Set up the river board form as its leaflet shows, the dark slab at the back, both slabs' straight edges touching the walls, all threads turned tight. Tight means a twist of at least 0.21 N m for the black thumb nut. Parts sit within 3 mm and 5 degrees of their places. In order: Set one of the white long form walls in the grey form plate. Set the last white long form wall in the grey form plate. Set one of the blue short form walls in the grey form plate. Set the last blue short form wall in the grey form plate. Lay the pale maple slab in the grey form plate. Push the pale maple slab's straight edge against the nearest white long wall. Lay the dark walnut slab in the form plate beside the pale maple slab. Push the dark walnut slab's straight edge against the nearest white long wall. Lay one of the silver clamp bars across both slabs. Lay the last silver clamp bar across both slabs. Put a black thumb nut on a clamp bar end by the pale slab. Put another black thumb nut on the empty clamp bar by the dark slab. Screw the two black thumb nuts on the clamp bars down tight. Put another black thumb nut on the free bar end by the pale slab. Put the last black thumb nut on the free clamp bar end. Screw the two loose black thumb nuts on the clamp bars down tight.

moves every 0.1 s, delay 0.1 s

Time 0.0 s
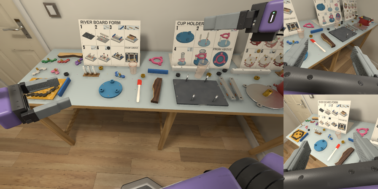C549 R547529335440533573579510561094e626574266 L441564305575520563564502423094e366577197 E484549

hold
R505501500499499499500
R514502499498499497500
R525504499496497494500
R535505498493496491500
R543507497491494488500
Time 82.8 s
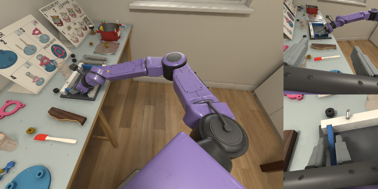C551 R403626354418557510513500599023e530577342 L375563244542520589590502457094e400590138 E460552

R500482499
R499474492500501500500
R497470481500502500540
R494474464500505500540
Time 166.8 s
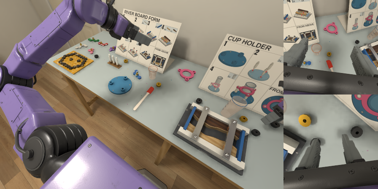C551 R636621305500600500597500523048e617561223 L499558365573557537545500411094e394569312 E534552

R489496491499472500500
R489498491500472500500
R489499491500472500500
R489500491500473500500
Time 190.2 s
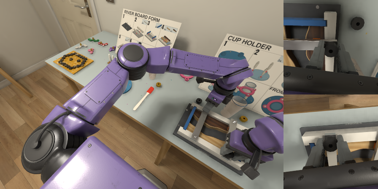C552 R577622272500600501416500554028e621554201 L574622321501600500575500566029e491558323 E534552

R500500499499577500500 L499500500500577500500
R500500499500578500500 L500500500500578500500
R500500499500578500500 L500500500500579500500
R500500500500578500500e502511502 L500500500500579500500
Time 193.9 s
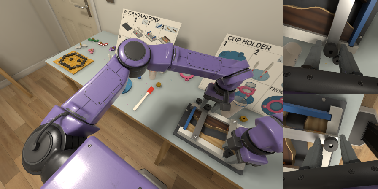C551 R576622272500600500487500401038e623568202 L574622321500600501408500539039e492554321 E534552

R500500499500426501500 L500499500500426500500
R500500499500426500500 L499499500500426500500
R500500499500426500500 L499500500500425500500
R500499500500426500500 L499500500500426500500
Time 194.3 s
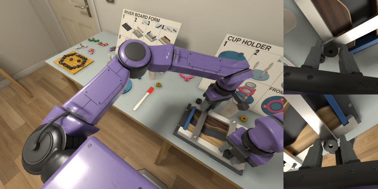C551 R577623272499600500557500418038e623566202 L574622321499600500406499467039e492555321 E534552

R500499500500426500500 L500500500500426500500
R500499500500425500500 L500500500500426500500
R500500500500425500500 L500500500500425500500
R500500500500425500500 L500500499500425500500
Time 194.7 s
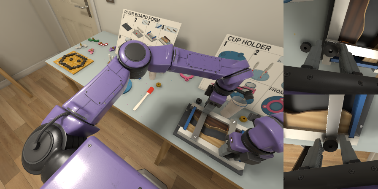C552 R577622272500600500598500480038e623563202 L574622321499600500454499411039e492555322 E534552

R500500500500426500500e499494500 L500500500500425500500
R500500500500426500500 L500500500501426500500
R500500500500426500500 L500500500501426500500
R500500500500426500500 L500500500501426500500
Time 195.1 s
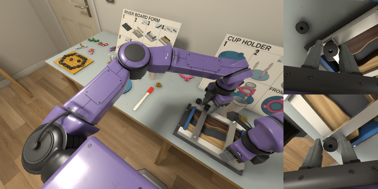C551 R577622272500600500585500553038e622560202 L574622321499600499529499404039e492556322 E534552

R500500500500426500500 L500500499500426500500
R500499500500426500500 L500500499500426500500
R500499500500425500500 L500500500500425500500
R500500500500425500500e498494500 L500500500500425500500
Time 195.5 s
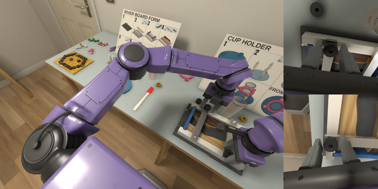C551 R577622272501600500525500597038e622558202 L574622321500600499587500450039e491557323 E534552

R500500500499429500500 L500500500500429500500e498501501
R500500500500447500500 L500499500500447500500
R500500500500468500500 L500499500500468500500
R500500500500485500500
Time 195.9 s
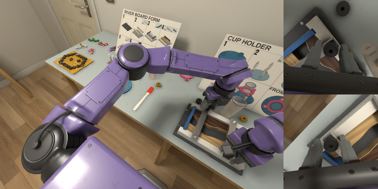C551 R577622272501600500454500589038e621556202 L574622321500600499598500520039e491558323 E534552

R500500500500495500461 L500500500500495500461
hold
hold
hold
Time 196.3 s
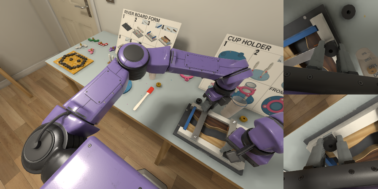C551 R577622272500600500443500582027e621555202 L575622321500600499595500532028e491558323 E534552

R500500499500503500500 L500500500500503500500
R500500499500521500500 L500500500500521500500
R500500499500542500500 L499500500500542500500
R500500499500560500500 L499500500500560500500
R499500499500569500500e502507500 L499500500500569500500
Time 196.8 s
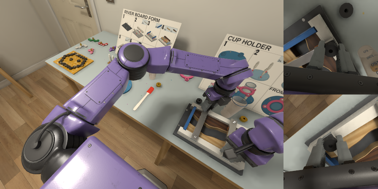C552 R577622272501600500456500590027e621556201 L575622321500600499598500518028e491557323 E534552

R499500500500573500500 L500500500500572500500
R499500500500574500500 L500500500500573500500
R499500500500574500500 L500500500500574500500
R499500500500574500500e502510500 L500500500500574500500
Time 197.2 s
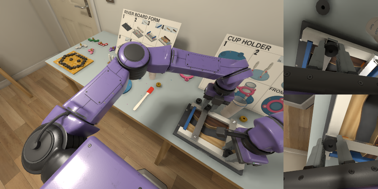C551 R577622272501600500525500597027e622557202 L574622321500600499586500450028e491557323 E534552

R499500500500574500500 L500500500500575500500
R500500500500575500500 L500500500500575500500
R500500500500575500500 L500500500500575500500
R500500500500575500500 L500500500500574500500
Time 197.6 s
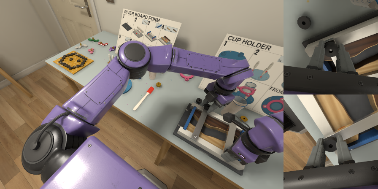C551 R577622271500600499585500553027e622560202 L574622321499600500528500404028e492556322 E534552

R500500501500574500500 L500500500500574500500
R500500501500574500500e502511500 L500500500500574500500
R500500501500574500500 L500500500500575500500
R500500501500575500500 L500500499500575500500
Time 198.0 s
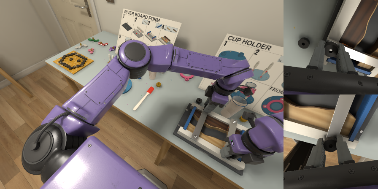C551 R577622271499600499598500479027e623562202 L574622322499600500454500411028e492555322 E534552

R500500501500575500500 L500500499500575500500
R500500501500575500500 L500500499500574500500
R501500500500574500500 L500500499500574500500
R501500500500574500500 L500500499500574500500
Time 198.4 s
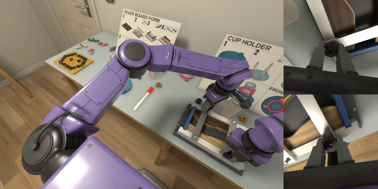C551 R576623271499600500556500417027e623566202 L574622322500600501405500468028e492554321 E534552

R501500500500574500500e501511499 L500501499500575500500
R501500500500571500500 L500501499500571501500
R501500500500554500500 L499500499500554501500
hold
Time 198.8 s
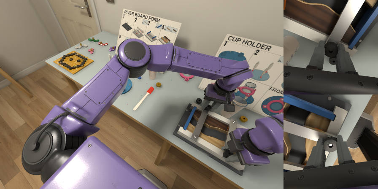C552 R576622271499600501485500401027e623568201 L575622321500600501409500541028e492554321 E534552

hold
hold
R501500500500502500500
hold
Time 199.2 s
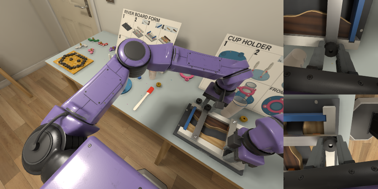C552 R576622272499600501458500409027e623569201 L575622321501600501424500565028e491554321 E534552

hold
hold
R501500500500500500512 L499500499500500500511
hold
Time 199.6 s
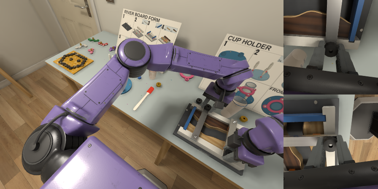C552 R576622272500600501457500410027e623569201 L575622321501600501425500566028e491554321 E534552

hold
hold
R499500500500496500500 L500500501500496501500
R500500500500477500500 L500500501500477501500
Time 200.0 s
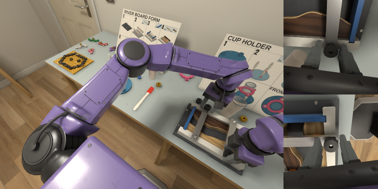C551 R577622272500600501457501410039e623569201 L574622321501600501425500566039e491554322 E534552

R500500500500455500500 L500500500500455500500
R500500499500436500500 L500500500500436500500
R499499500500426500500 L500500500500426500500
R499499500500422500500e499491501 L500500500500422500500
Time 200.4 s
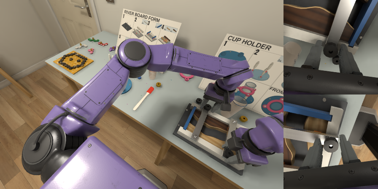C551 R577623272499600500488500401039e623568201 L574622321500600501407499538039e491554321 E534552

R500499500500421500500 L500500500500421500500
R500500500500421500500 L500500500500421500500
R500500500500421500500 L499500500500421500500
R500500500500420500500 L499500500500421500500
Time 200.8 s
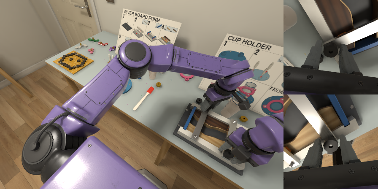C551 R577622272499600500563500422039e623565202 L574622321499600500408499460039e492555321 E534552

R500500500500420500500 L499500500500420500500
R500500500500420500500e499493501 L500500500500420500500
R500500499500421500500 L500500500501420500500
R500500500500421500500 L500500499501420500500
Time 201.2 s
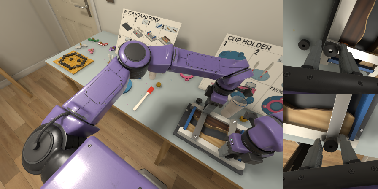C551 R577622272500600499600500493039e623562202 L574622321499600499466499406039e492556322 E534552

R500500500500421500500 L500500499501421500500
R500500500500420500500 L500500500500421500500
R500499500500420500500 L500500500500421500500
R500499500500420500500 L500500500500420500500
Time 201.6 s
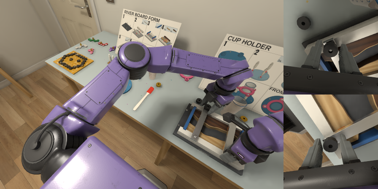C551 R577623272500600499574500567039e622559202 L574622321499600499545500411039e491557322 E534552

R500500500500424500500e499494499 L500500500500424500500
R500500500500443500500 L500500500500443500500
L500500500500465500500
hold
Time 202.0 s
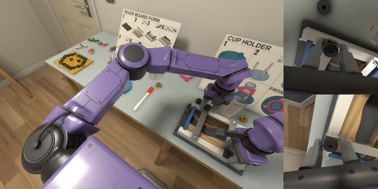C551 R577623272501600500506500600039e622557202 L574623321500600499595500468039e491558323 E534552

R500500500500494500461 L500500500500494500461
hold
hold
hold
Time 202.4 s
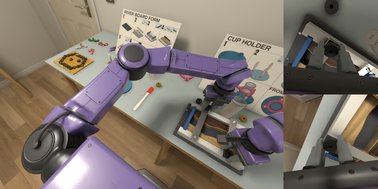C551 R577623272501600500492500600028e622557202 L574623321500600499598500481029e491558323 E534552

R500500500500504500500 L500499500500504500500
R500500500500523500500 L500500500500523500500
R500500500500545500500 L500500500500545500500
R500500500500564500500 L500500500500564500500
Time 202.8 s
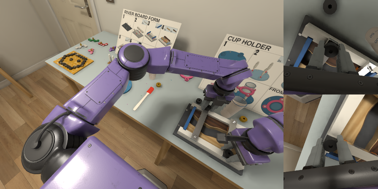C551 R577623272501600500501500600028e622557202 L574623321500600499596500472029e491558323 E534552

R500500500500574500500 L500500500500573500500
R500500500500578500500 L500500500500577500500
R500500500500579500500e502511500 L500500500500579500500
R500500500500579500500 L500500500500580500500
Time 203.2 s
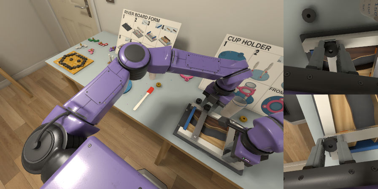C551 R577623272501600499560500580028e622559202 L574623321499600499562500421029e492557322 E534552

R500500500500579500500 L500500500500580500500
R500500500500579500500 L500500500500580500500
R500500500500580500500 L500500500500579500500
R500500501500580500500 L500500500500579500500
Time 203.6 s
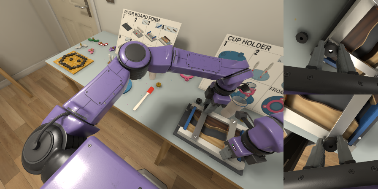C551 R577623271500600499600500502028e623562202 L574623321499600500475500403029e492556322 E534552

R500500501500580500500e502512499 L500500500500580500500
R500500501500580500500 L500500500500580500500
R500500501500580500500 L500500500500580500500
R500500500500580500500 L500500500500580500500
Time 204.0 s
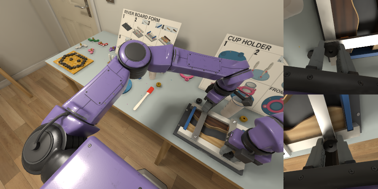C551 R576623272499600500570500429028e623564202 L574622322499600501412500452029e492555322 E534552

R501500500500580500500 L500500500500580500500
R501500500500579500500 L500500500500580500500
R501500500500576500500 L500500499500576500500
R501500500500557500500 L500500500500557500500
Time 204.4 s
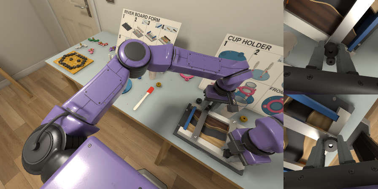C552 R576623272499600500506500400028e623567201 L575622321500600501402500521029e492554321 E534552

R501500500500535500500
hold
hold
L499500500500502500500
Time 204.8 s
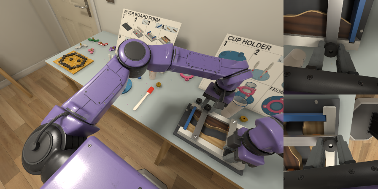C551 R576623272499600501459500409028e623569201 L575623321500600501423500564029e492554322 E534552

hold
hold
R501500500500500500510 L500500500500500500510
hold
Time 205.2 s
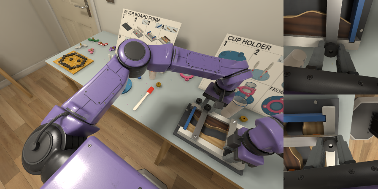C551 R576623272499600501457500410029e623569201 L575623321500600501424500566030e491554322 E534552

hold
hold
R499500500500496500500 L500499499500496500500
R499500500500477500500e500501501 L499499499500477500500
R499500500500455500500 L499499499500455500500
